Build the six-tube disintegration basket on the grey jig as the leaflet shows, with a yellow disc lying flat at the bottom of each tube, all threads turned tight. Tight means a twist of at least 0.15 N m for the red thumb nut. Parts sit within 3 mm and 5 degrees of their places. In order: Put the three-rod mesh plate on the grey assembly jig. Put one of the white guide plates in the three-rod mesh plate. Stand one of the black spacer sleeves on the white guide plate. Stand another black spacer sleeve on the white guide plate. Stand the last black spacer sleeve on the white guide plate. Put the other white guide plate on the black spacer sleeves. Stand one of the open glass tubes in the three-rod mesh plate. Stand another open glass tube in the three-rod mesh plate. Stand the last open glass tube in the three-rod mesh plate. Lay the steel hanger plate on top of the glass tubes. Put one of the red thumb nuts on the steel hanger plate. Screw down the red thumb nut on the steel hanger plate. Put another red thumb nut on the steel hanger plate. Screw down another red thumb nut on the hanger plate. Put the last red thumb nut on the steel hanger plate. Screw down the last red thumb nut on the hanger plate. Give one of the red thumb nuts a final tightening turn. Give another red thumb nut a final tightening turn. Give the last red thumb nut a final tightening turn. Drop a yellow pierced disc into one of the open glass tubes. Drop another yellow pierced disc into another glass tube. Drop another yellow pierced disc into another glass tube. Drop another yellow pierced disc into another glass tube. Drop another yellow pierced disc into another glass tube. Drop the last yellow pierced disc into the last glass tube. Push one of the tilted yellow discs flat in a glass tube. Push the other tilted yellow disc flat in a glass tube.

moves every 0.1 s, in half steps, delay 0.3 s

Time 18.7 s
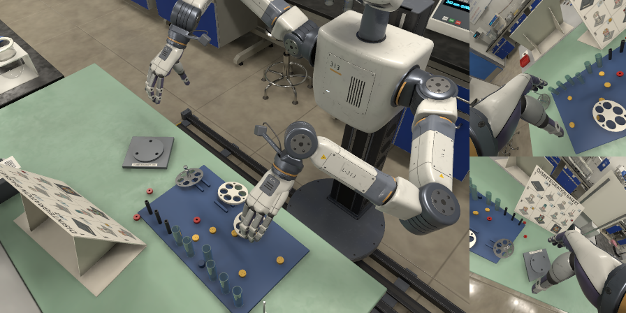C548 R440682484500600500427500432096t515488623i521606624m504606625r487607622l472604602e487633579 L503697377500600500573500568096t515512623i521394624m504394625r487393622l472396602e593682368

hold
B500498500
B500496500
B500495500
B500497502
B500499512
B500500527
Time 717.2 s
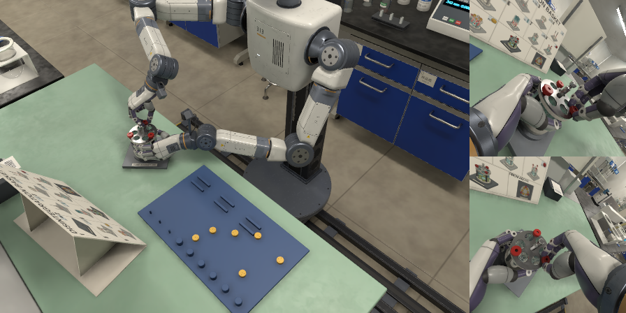C548 R408724496500600500401500484007t510535623i524557624m503559625r490542556l478541551e408662579 L407735486420519557558500581077t515499625i521407626m504406626r488407622l473411609e540747477

R498498500500510500500 Lr500503500
R498498500500508500500e502494492
R498498500500508500500e502494492
R500498498500512500500e502496488 Lr500504500
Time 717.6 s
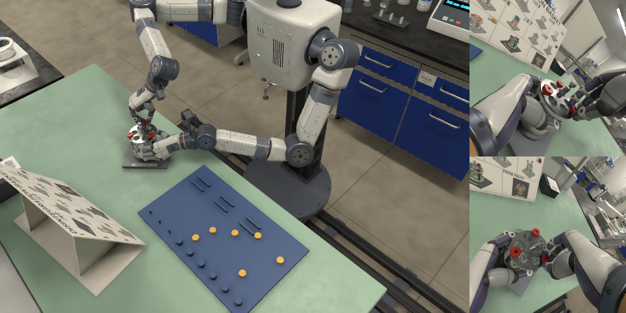C548 R408723496500600500401500489005t510537623i525558625m503556624r490542556l478541551e409662578 L407735486420519557558500581077t515499625i521407626m504406626r488406622l473411609e540747477

R500500498500518500500
R500500498502522500500
R500500498500524500500i496484494
R500500498500526500500
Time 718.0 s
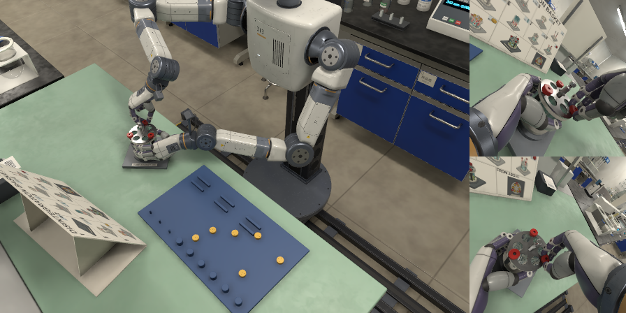C548 R408723497500600499400500495006t510537623i525560625m504556624r490542556l478541551e409661577 L407734486420519557558500581077t515499625i521407626m504406626r487406622l473411609e540747477

R500498498500528500500
R500498498502526500500
R502498498500526500500e505500474
R502500498500526498500t512527488e505492478
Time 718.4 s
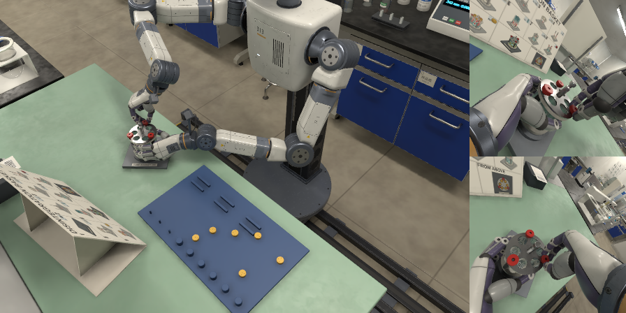C548 R408723497499600500401500511005t508537622i524559625m505556624r490542556l478541551e409662573 L407734486420519557558500581077t515499625i521407626m504406626r487407622l473411609e540747477

R500500498500526498500e507480478
R502498498500526500500e509474476
R502498498500526500500e511470474
R502498498502524500500t515527488i498487494e511472476
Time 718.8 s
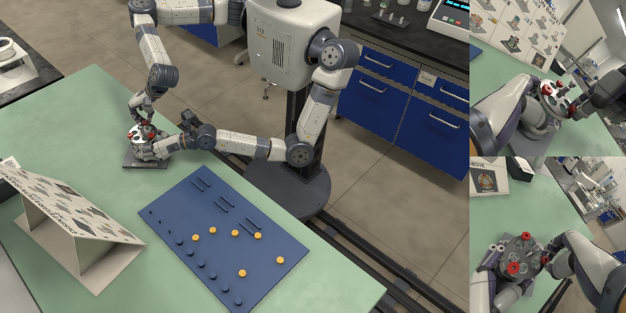C548 R408724496500600500405500531005t506537622i523558625m505557624r490542556l478541551e410661567 L407734486420519557558500581077t515499625i521407626m504406626r487407622l473411609e540747477

R502498500502518498500
R502498500500512500500e506486490
R502498500500510500500t517526488m500486493
R500498498500510500500e506486490
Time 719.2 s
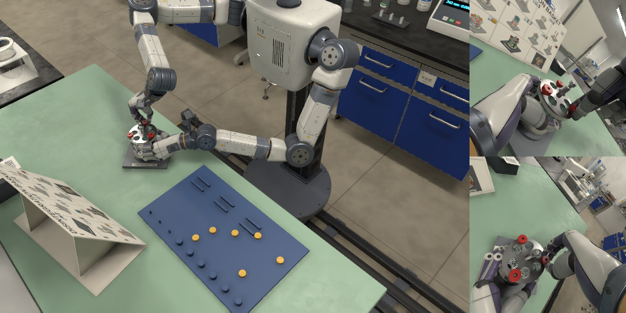C548 R408723496499600500410500544004t505538622i524557625m505557624r490542556l478541551e412657563 L407734486420519557558500581077t515499625i521407626m504406626r487407622l473411609e540747477

R500498498500510498500e506488490
R500498498500508498500
Rt519526488 Lt498481500
R500498498500502500500
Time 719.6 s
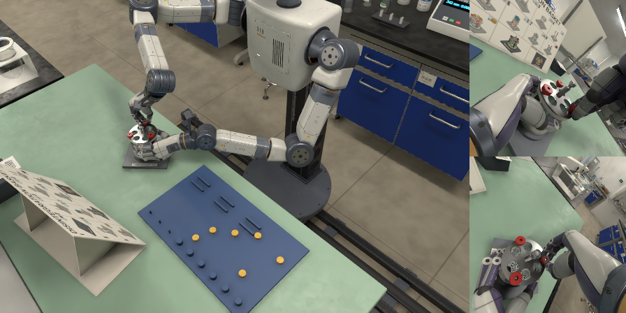C548 R408723496499600500414499551003t505539621i525557624m506557624r490542556l478541551e413654561 L407734486420519557558500581077t515499625i521407626m504406626r487407622l473411609e540747477

hold
hold
Rt520527487m499485492
hold
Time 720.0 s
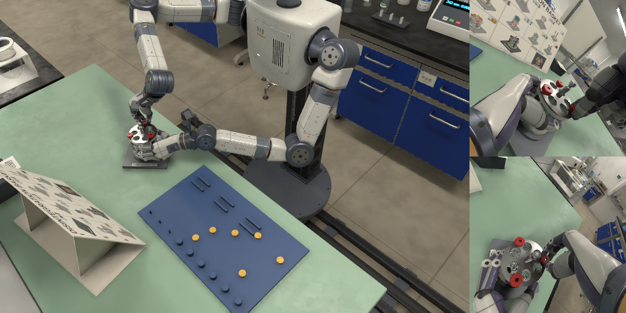C548 R408723496500600500415500553003t505539621i525557624m506557624r490542556l478541551e413653560 L407734486420519557558500581077t515499625i521407626m504406626r487407622l473411609e540747477

hold
R500500500500500500500t520525487i495484493m502494497 Lr501504501
Ri495484494m503497499 Lt497481500
hold
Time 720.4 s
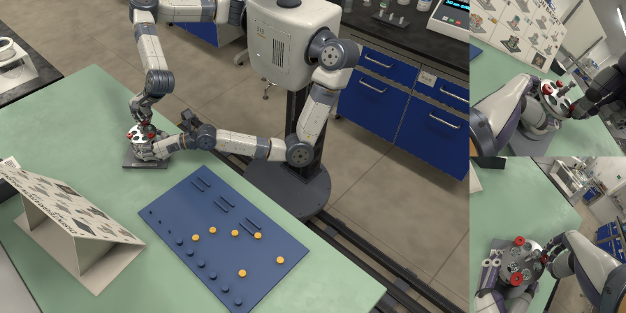C548 R408723496500600500415500553000t506540621i526559625m503551622r490542556l478541551e413653560 L407734486420519557558500581077t516499625i521407626m504406626r487407622l473411609e540747477

Rt519524488m501493496 Lr500503500
Li500511501
hold
Ri496478491m500497499
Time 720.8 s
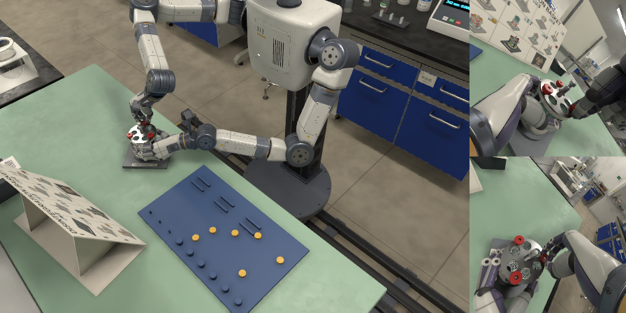C548 R409723497499600500415499553001t508541621i526561626m505553623r490542556l478541551e413653561 L407734486420519557558500581077t516498625i521406626m504406626r488406622l473411609e540747477

Rt514522490i496480492m500499500 Lr501504501
Rt507509496i497491497m500501500
Rt500498499i498501500m500503500 Lt496482500
Rt501496499i499503500m500505500 Lr500503500
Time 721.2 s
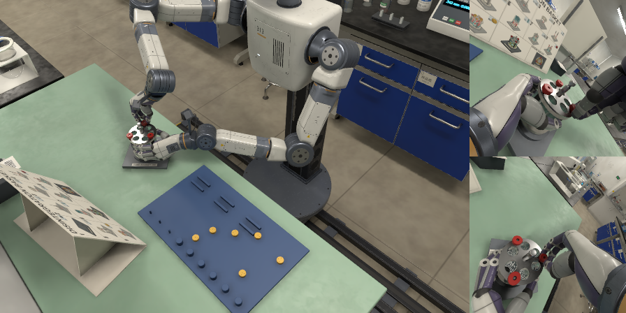C548 R409723497499600500415499553000t511540622i526561626m506548621r490542556l478541551e413653561 L407734486420519557558500582077t516498625i521406626m504405626r487406622l473411609e540747477

Rt501494499i500505500m500507501
Rt503488502i500509500m500516504r500498502l500499502
Rt504489503i499508500m500520505r500499504l500499503 Lr500504500
Ri499505500m501520505
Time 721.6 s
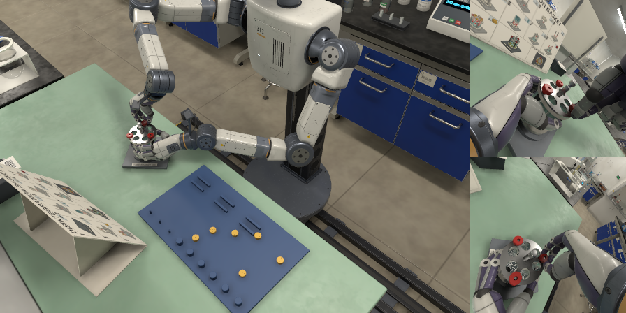C548 R409723497499600500415499553006t509536621i525564626m506551620r490542556l478541551e413653561 L407734486420519557558500582077t516498625i521406626m504405626r488406622l473411609e540747477

Rt503498501i499498500m501510502r500499506l501498503
Ri500496500m500500501r500499505l501498503
Rm500496500r500499505l501499503 Lt498481500r500504501
Ri500498500m500496500r500500502
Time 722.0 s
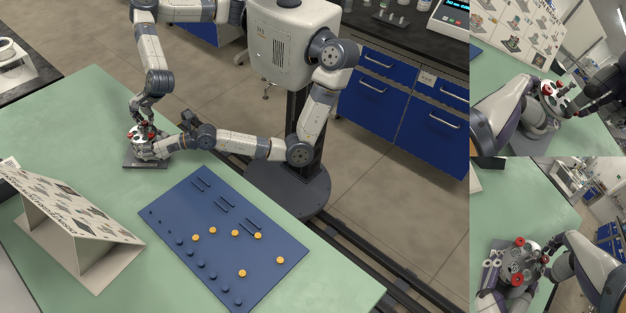C548 R408723496500600500415500553032t514525624i524572626m506572626r490541560l478540554e413653560 L407735486420519557558500582077t514499625i521407626m504406626r487406622l473411609e540747477

Rt500501501m500497499r500500501l500500502
Rr500500501 Lr501503500
hold
Lt499481500r500503500
hold
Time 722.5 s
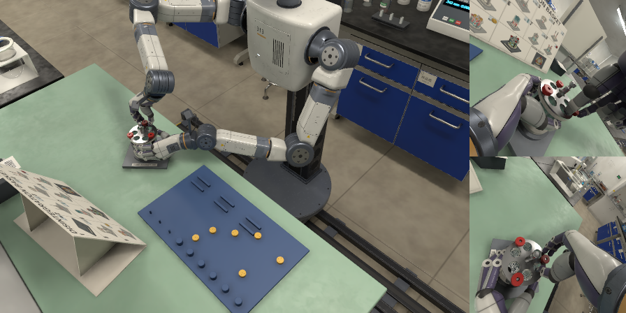C548 R408723496500600500415500553027t515526624i524568626m506569625r490540566l479539558e413653560 L407735486420519557558500582077t514499625i521407626m504406626r487406622l473411609e540747477

hold
Lr500504500
hold
hold
hold
Lr500504501
hold
hold
Lr500503500
Lt500481500
hold
Lr500504500
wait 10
R500474500e504478504
R500450500500498500500e510452508
R500444498500482500500e511448516 Lr501504501
R498462496500462500500e503464528
R494480494500444500500
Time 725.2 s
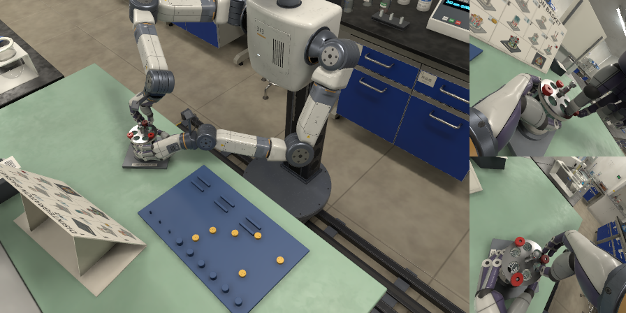C548 R408722496500600500415500553026t515526625i524568626m506568625r490540566l478539559e414652561 L407735486420519557558500581077t515499625i521407626m504406626r487406622l473411609e540747477

R492486490500434500500 Lr500503500
R492490488500430500500
R491492486500430500500 Lt500481500
R489496486500430500500
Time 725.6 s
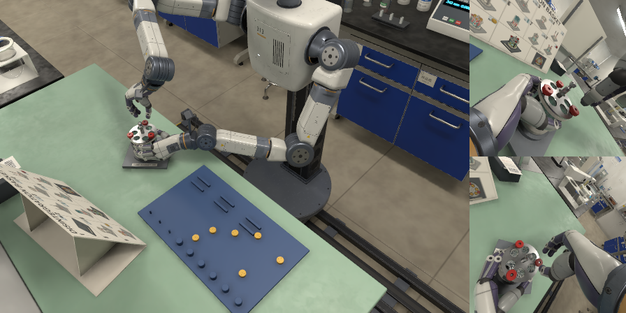C548 R408714496500600500406500534026t515526625i524568626m506568625r490540566l479539559e414645566 L407735486420519557558500581077t515499625i521407626m504406626r488406622l473411609e540747477

R489498484500428500500 Lr500504501
R487498484500428500500
R489500486498428500500
R489500486498428500500 Lr500503500
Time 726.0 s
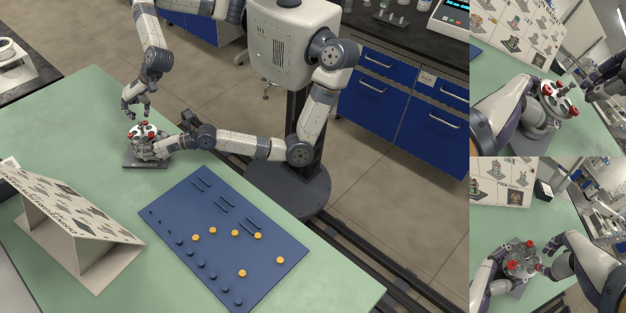C548 R406712493500600500401500487026t515526625i524568626m506568625r490540566l479539559e412646576 L407735486420519557558500581077t515499625i521407626m504406626r488406622l473411609e540747477

R489502486498430498500e496520546 Li499510500r500502500
R487504484500430498500e497516534
R487504484500430500500e497518528 Lr500503500
R487504484500428500500e497520518
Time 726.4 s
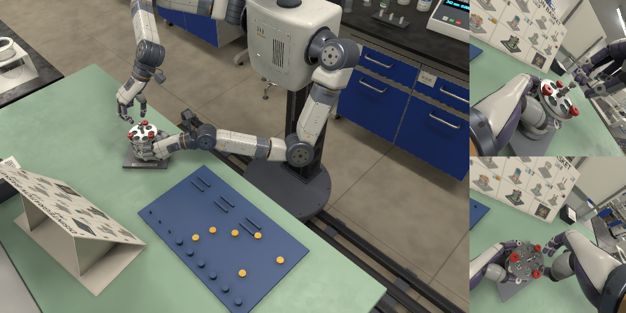C548 R404712490500600500419500442026t515526625i524568626m506568625r490540566l479539559e411650586 L407735486420519557558500581077t515499625i521407626m504406626r487406622l473411609e540747477

R487504486498428500500e496522510
R489506486498428500500 Lr500504500
R489506484500428500500
R489510486500428500500
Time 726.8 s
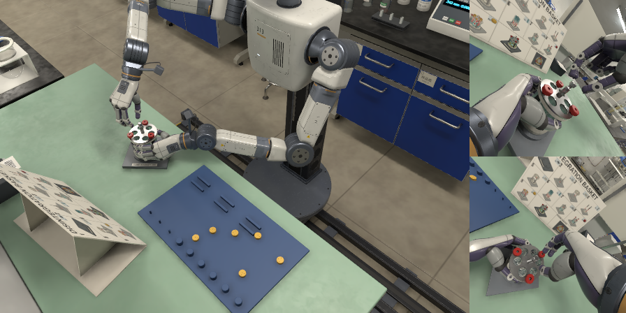C548 R401713487500600501460501408026t515526625i524568626m506568625r490540566l479539559e410654592 L407735486420519557558500581077t515499625i521407625m504406626r487406622l473411609e540747477

R489510486500428500500
R492512488500428500500
R492512488500428500500
R494514490500430500500e500530438 Lr500504501
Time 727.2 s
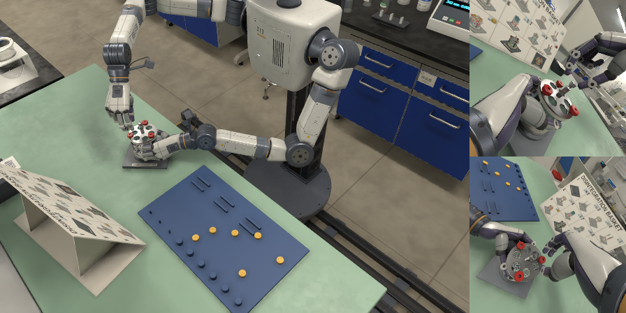C548 R399714484500600500507500400026t515526625i524568626m506568625r490540566l479539559e408661588 L407735486420519557558500581077t515499625i521407625m504406626r487406622l473411609e540747477

R496514492500436500500e504518440
R498514494500452500500
R500514498500468500500 Lr500503500
R500510500500484500500
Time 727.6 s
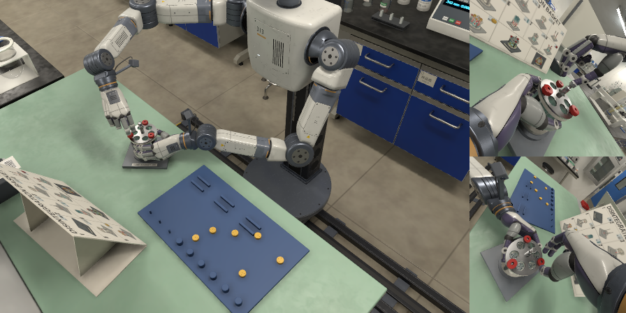C548 R398716482500600500547500412026t515526625i524568626m506568625r490540566l479539559e408667579 L407735486420519557558500581077t515499625i521407625m504406626r487406622l473411609e540747477

R500504500
Lr500504501
hold
hold
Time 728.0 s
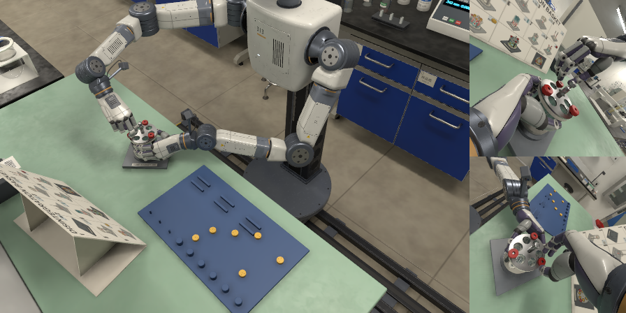C548 R398719482500600500567500426026t515526625i524568626m506568625r490540566l479539559e409669572 L407735486420519557558500581077t515499625i521407625m504406626r487406622l473411609e540747477

Lr501503500
hold
hold
Lr500503500
hold
hold
Lr500504501
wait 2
Lr500503500
Lr500502500
R500502500
R500510500 Lr500503500
R498520500
R498524500500500502500
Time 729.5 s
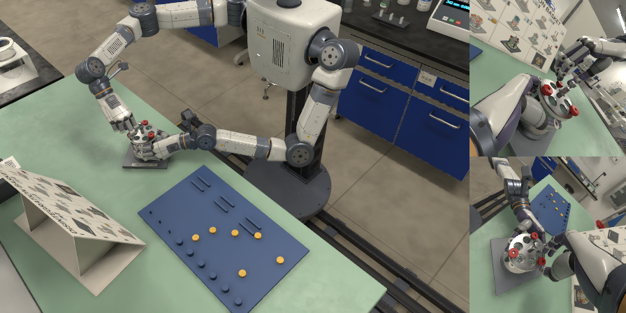C548 R398719482500600500567500426026t515526625i524568626m506568625r490540566l479539559e409669572 L407735486420519557558500581077t515499625i521407625m504406626r487406622l473411609e540747477

R498520500 Lr500504500
hold
hold
hold
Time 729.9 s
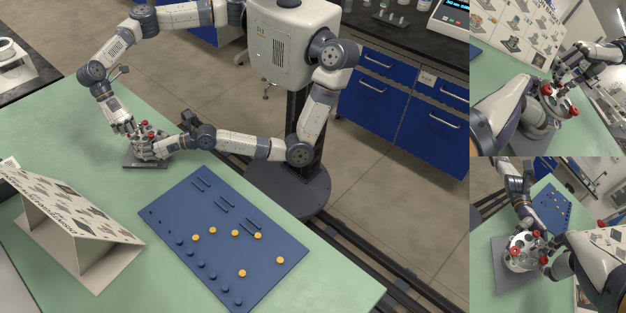C548 R397722482500600500567500426026t515526625i524568626m506568625r490540566l479539559e409671572 L407735486420519557558500581077t515499625i521407625m504406626r487406622l473411609e540747477

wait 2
Rt500502500i500498500m500499500
Rt500505500i500494500m500495500
Rt500505500
Rt500505500i500494500m500495500
Rt500505500i500494500m500495500 Li500510501
Rt500505500i500494500m500495500
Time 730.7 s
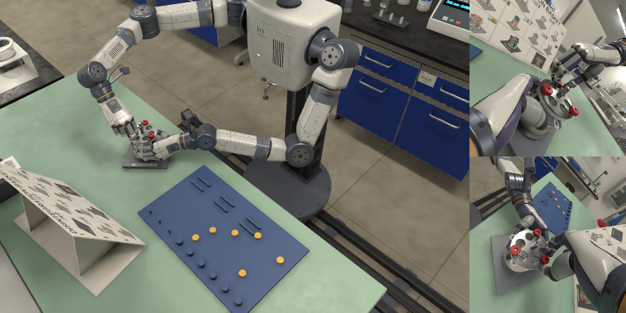C548 R397723482499600500567501426023t515528625i524565626m506566625r490540566l479539559e409671572 L407735486420519557558500581077t515499625i521407625m504406626r487406622l473411609e540747477

Rt500500499i500499499m500495500
Rt501509497i499494498m500497498r500500499
Rt502522492i498488496m500492496r500500497l500501498
Rt503526490i497486495m500490495l501501497
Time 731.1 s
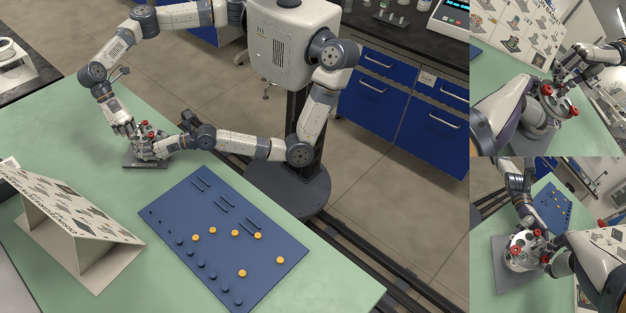C548 R397723482499600500567501426013t515532625i524560626m506561626r490540566l479539559e409671572 L407735486420519557558500581077t515499625i521407625m504406626r487406622l473411609e540747477

Rr500500497
Rt503524491m499490495r500500497l501501498
Rr500500497l500500498 Li499510501
Rr500500497l500500498
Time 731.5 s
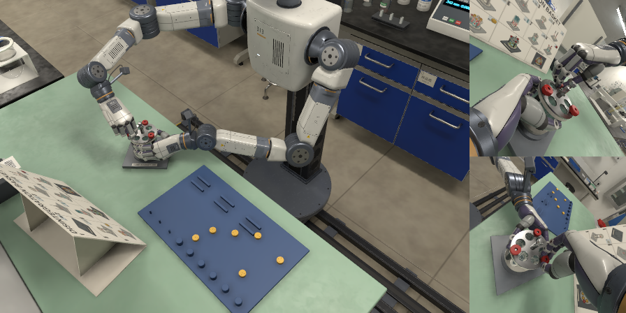C548 R397723482499600500567501426009t515534624i524558626m507559625r490540564l479539557e409671572 L407735486420519557558500581077t515499625i521407625m504406626r487406622l473411609e540747477

hold
Rr500501497l500501498
hold
hold
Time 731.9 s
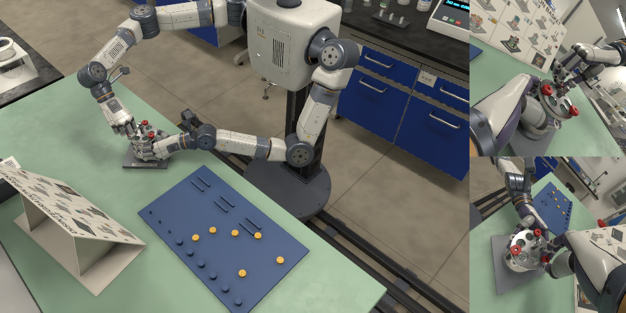C548 R397723482499600500568501426009t514534624i524558626m506559625r490540560l479540554e409671572 L407735486420519557558500581077t515499625i521407626m504406626r487406622l473411609e540747477

Rr500501498l500501498
R500500498500508500500
R500500498500518498500
R500500500500526498500r499502499
R500500500500526500500t505525490i497486495m500489495
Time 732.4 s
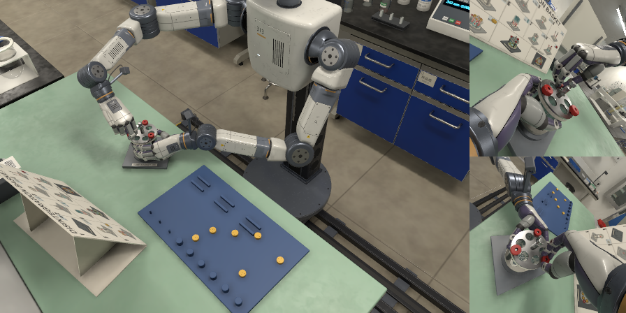C548 R397723482499600500567501426009t514534624i524558626m506559625r490541557l478541551e409671572 L407735486420519557558500582077t515499625i521407626m504406626r487406622l473411609e540747477

R500500500500526500500t506529488i497485494m500488494
R500500500500526500500t507531486i497483493m500486493
R498500500500526500500t507533485m499485493e499484520
R500500500500526500500
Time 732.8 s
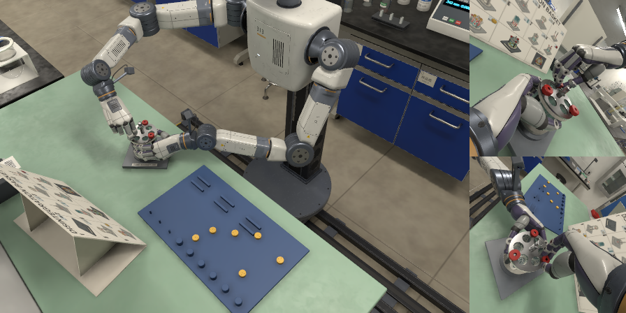C548 R397723482500600500555500416009t513534624i524558626m506559625r490543556l478542551e408671576 L407735486420519557558500582077t515499625i521407626m504406626r487406622l473411609e540747477

R500500500500526500500
R500500500498526500500 Lr501504501
R500500500500526502500
R500500500500526502500t509532485i495484493m500484492
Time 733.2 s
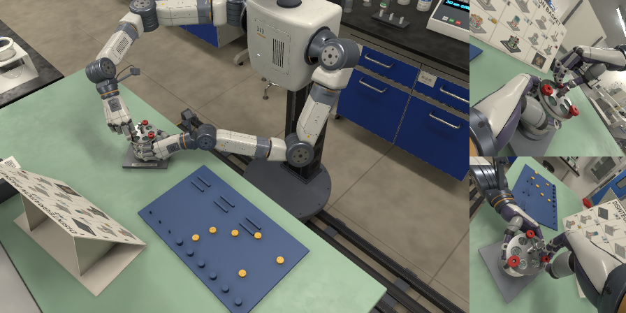C548 R397723482500600500539500408008t513535624i525557625m506560625r490543556l478542551e408669580 L407735486420519557558500581077t515499625i521407626m504406626r487406622l473411609e540747477

R500500500500526500500 Lr500503500
R500500500500526500500
R498500500500520500500
R498500500500514500500t510533484 Lr500504501
